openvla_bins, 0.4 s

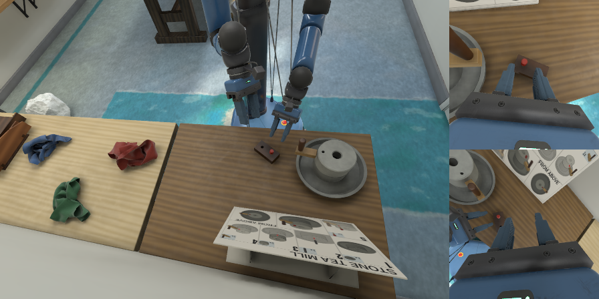R 77 -100 647, 26 86 44, -75 46 -48, 42. L 208 -53 822, -25 88 41, -83 -41 37, 38. Base. Camera 830, -16 -47 -87

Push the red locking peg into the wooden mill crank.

128 128 128 128 128 128 115 126 136 132 128 128 128 102 128 128 128
